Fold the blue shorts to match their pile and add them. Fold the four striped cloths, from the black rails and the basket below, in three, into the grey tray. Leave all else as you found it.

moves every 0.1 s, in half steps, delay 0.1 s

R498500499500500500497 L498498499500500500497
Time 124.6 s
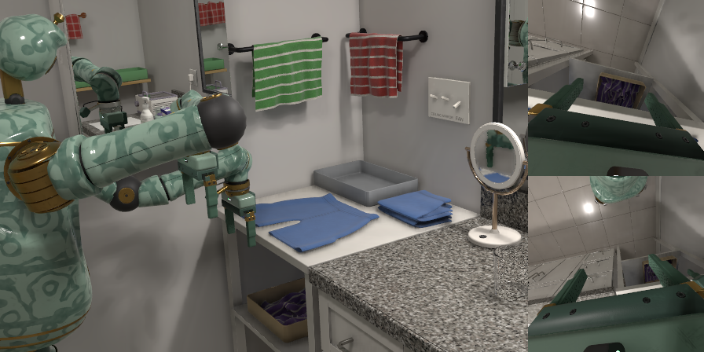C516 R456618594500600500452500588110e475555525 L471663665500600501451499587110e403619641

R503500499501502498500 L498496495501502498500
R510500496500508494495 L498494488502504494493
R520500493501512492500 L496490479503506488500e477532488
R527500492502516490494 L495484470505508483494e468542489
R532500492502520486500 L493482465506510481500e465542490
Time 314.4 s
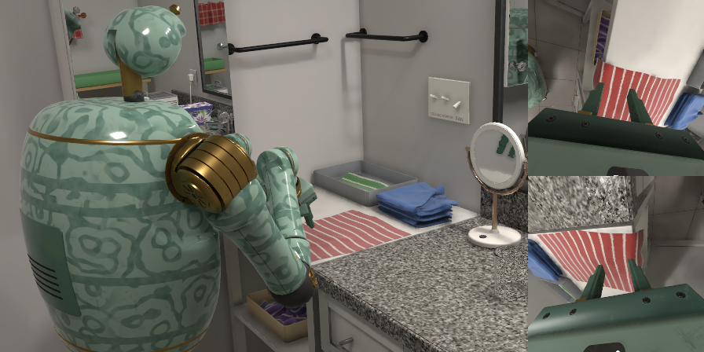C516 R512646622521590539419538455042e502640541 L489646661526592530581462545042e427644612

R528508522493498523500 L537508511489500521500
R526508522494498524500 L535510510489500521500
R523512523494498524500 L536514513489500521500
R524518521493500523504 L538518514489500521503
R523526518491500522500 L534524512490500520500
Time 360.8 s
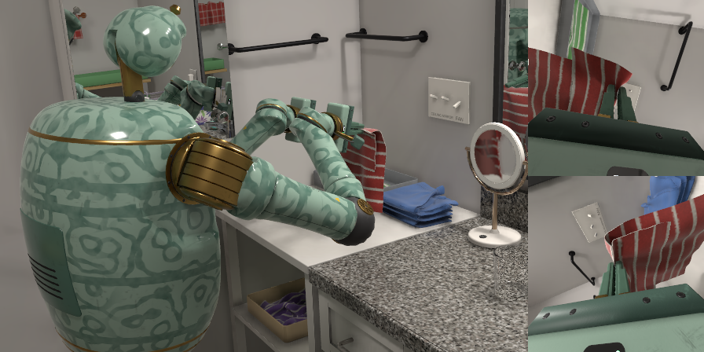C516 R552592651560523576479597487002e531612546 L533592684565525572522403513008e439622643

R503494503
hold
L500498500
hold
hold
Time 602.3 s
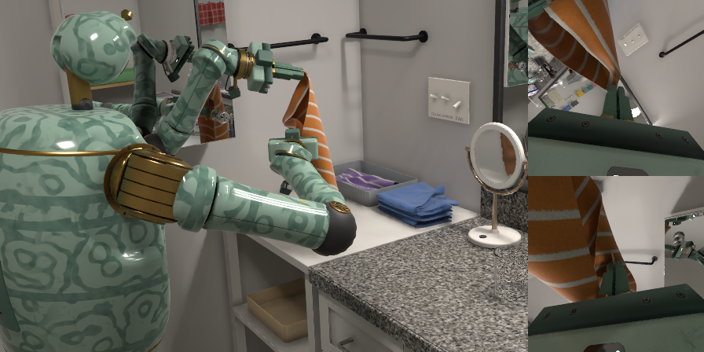C516 R512595645510503600400500510002e520605520 L517553643593525528499428569002e424596647

hold
hold
hold
hold
hold
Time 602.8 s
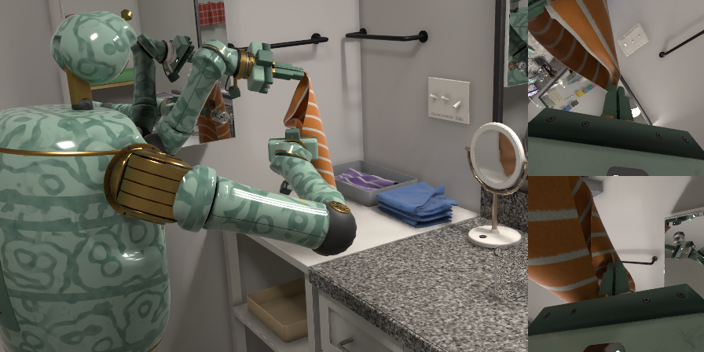C516 R512595645510503600400500510002e520605520 L517553643593525528499428569002e424596647

hold
hold
hold
hold
hold
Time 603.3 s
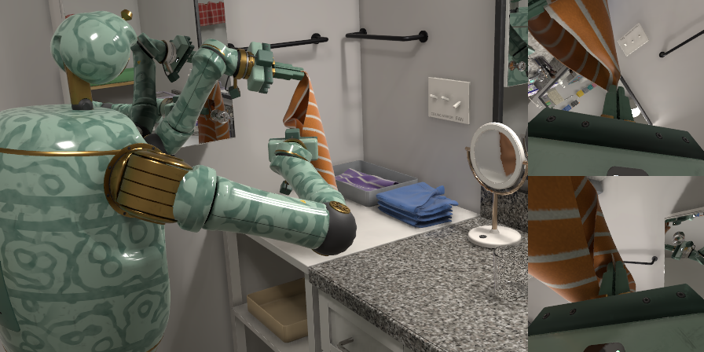C516 R512594645510503600400500510002e520605520 L517553643593525528499428569002e424596647

hold
hold
hold
hold
hold
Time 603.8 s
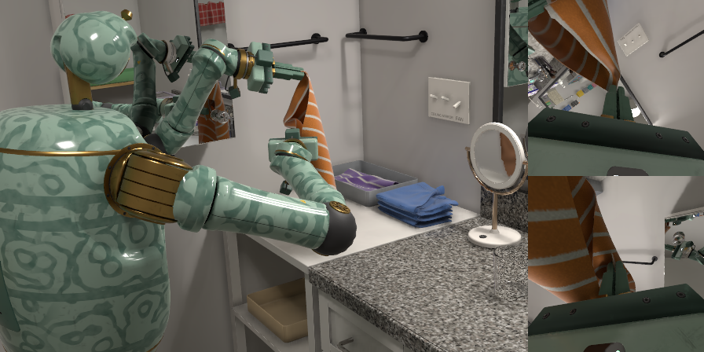C516 R512594644510503600400500510002e520605520 L517553643593525528499428569002e424596647

hold
hold
hold
R501500498499502497500 L497500501494498498500
R503500497497504492500 L498500506489496495500
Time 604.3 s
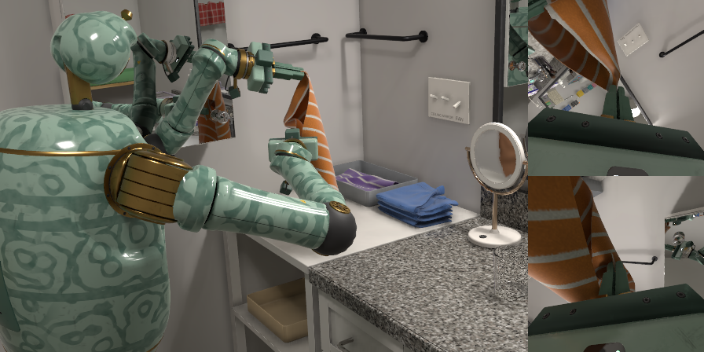C516 R512594644510503600400500510002e520605520 L517553643593525528499428569002e424596647

R508498497496504490500 L498500510483494495500
R510498498494506489500 L499500513479492493500
R512498498493508486500 L499502513477490493500
R512498496492508484500 L498502514473490491500
R514500497492508484500 L498502516472490488500
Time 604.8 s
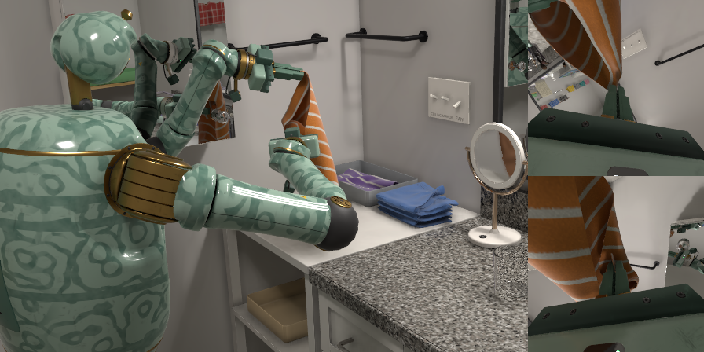C516 R514594644515506599402510514002e521602520 L517554646592525529491441580002e425598645

R514498497494508484500 L498502516474490489500
R514496497493508486500 L498502516473490491500
R514496497491508485500 L500502515473490491500
R515496500492508484500 L500502515473488491500
R515496500494508484500 L498504514473490491500
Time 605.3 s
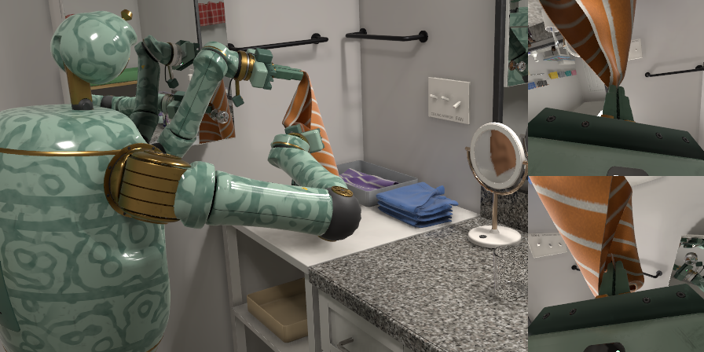C516 R518594643523511597405526520002e522598521 L517554651592524532478465591002e426601643

R515494500494508484500 L498504516474490489500
R513494499492508484500 L500502515474490489500
R515494500492508484500 L500502515473490491500
R516494498494508484500 L499504517473490491500
R515494500492508484500 L499504517472490488500
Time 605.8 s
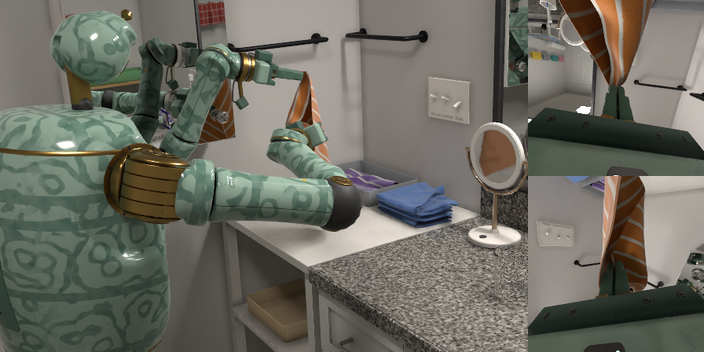C516 R523593643532513594412541524002e523594522 L517556655591524534467491594002e428604639

R515492500488510482500 L500502515474490489500
R517492501485510483500e504468512 L500502515474490489500
R517490501485510483500e503464514 L500504515474490489500
R517488501486510481500 L501504518474490489500
R517486501486508481500 L502504516475492487500
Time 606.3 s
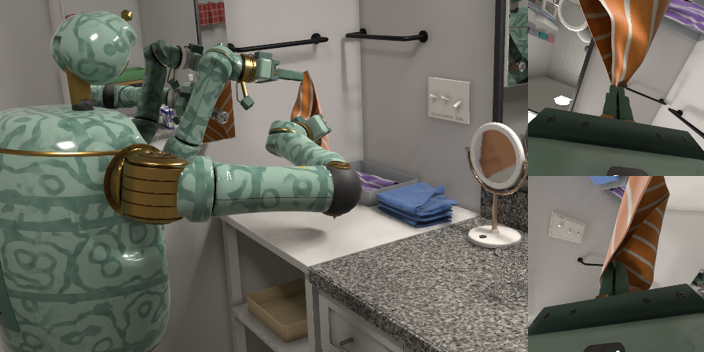C516 R528591644542518589422558525002e523587525 L517557660590524536459518589002e430606636

R519484501486508481500 L502504516473492487500
R518482503486510481500 L502504516472490488500
R518482503486510481500 L502504516474490489500
R521482502485510483500 L501504518475490487500
R519480501487510484500 L502506516475492487500
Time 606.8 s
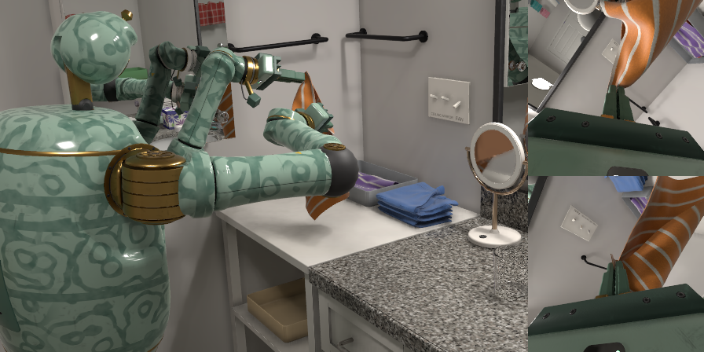C516 R533587644553520582436574522002e522580529 L518558664590523538456545578002e431607633

R521478502486510481500 L502506516474492489500
R520478504486508481500 L503504514476492490500
R516480504489508485500 L503502514479492489500
R513484501492506488500 L502502512482494492500
R510486502493504491500 L499502508487496495500
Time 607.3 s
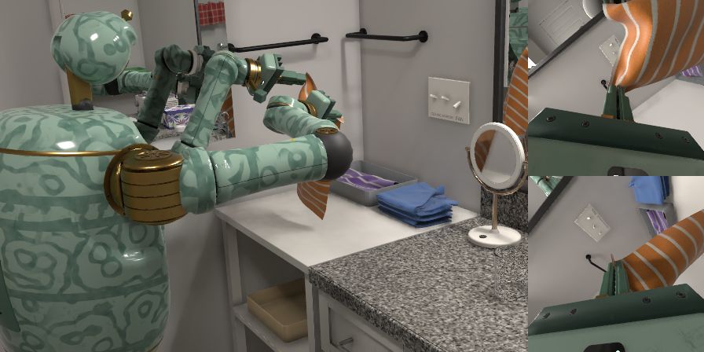C516 R539582645563521575451585517002e520574534 L519560669589522539456566561002e433608629

L498500504
L500498500498498499500
R499498497
L498498499
hold
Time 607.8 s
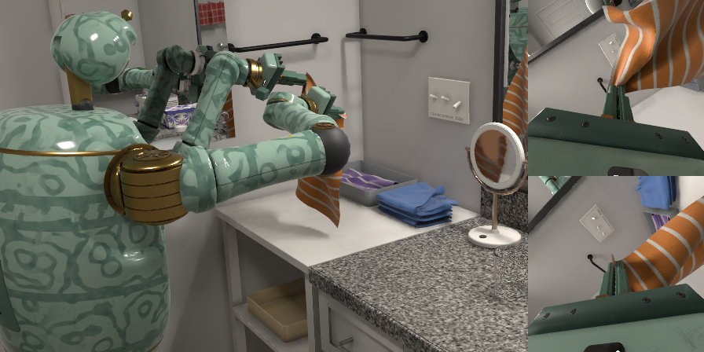C516 R540580646565521573455588515002e520573535 L519560670589523540457570556002e434608629

hold
hold
hold
hold
hold
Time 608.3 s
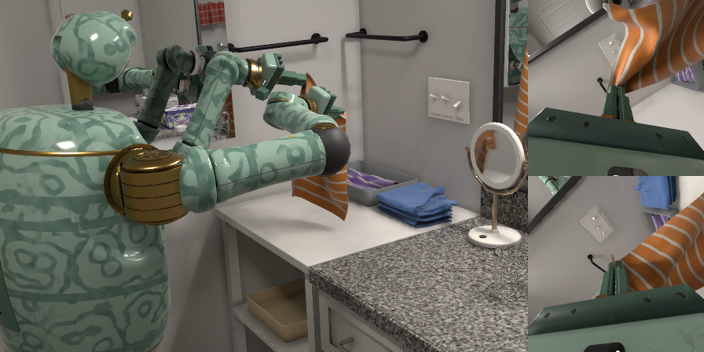C516 R540580645565521573454588515002e520573535 L519560670589523540457570556002e434608629

hold
hold
hold
hold
hold
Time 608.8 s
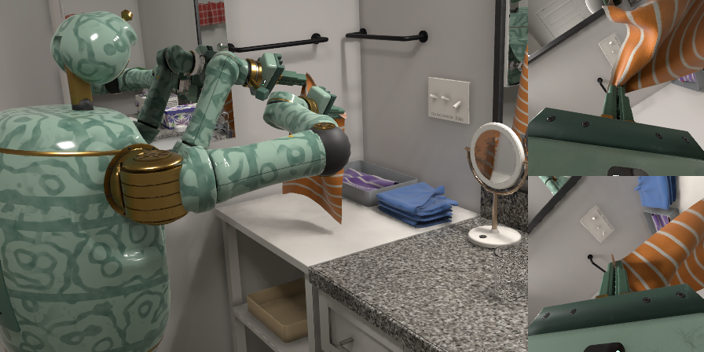C516 R540580645565521573454588515002e520573535 L519560670589523540457570556002e434608629

hold
hold
hold
hold
hold
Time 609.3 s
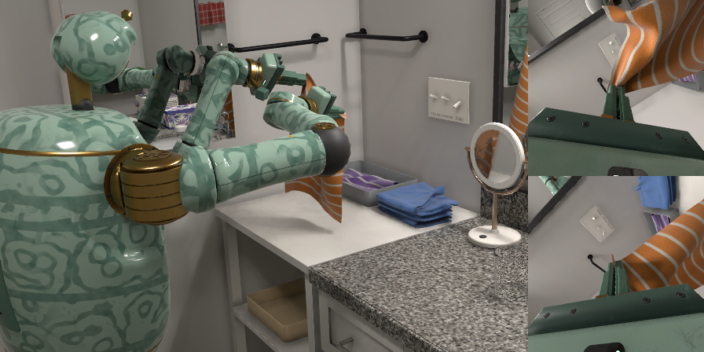C516 R540580645565521573454588515002e520573535 L519560670589523540457570556002e434608629

hold
hold
hold
hold
hold
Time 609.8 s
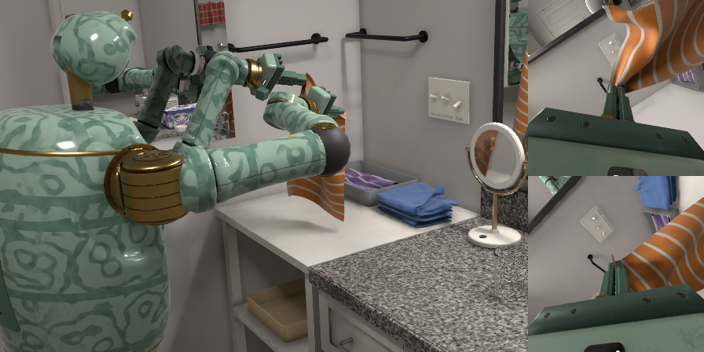C516 R540580645565521573454588515002e520573535 L519560670589523540457570556002e434608629

hold
hold
hold
hold
hold
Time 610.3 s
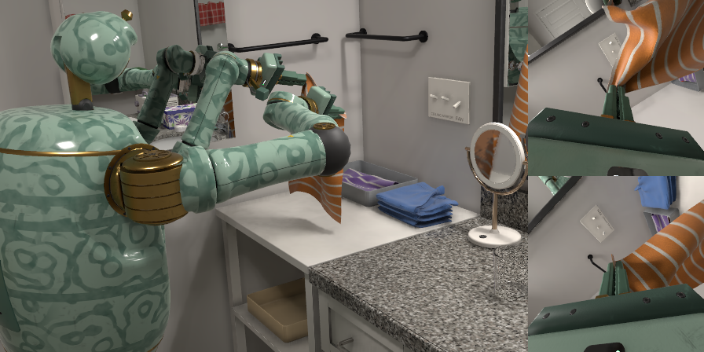C516 R540580645565521573454588515002e520573535 L519560670589523540457570556002e434608629

hold
hold
hold
hold
hold
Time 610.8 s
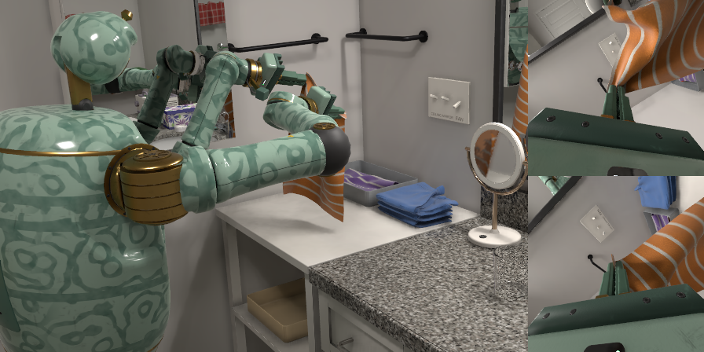C516 R540580645565521573454588515002e520573535 L519560670589523540457570556002e434608629

hold
hold
hold
hold
hold
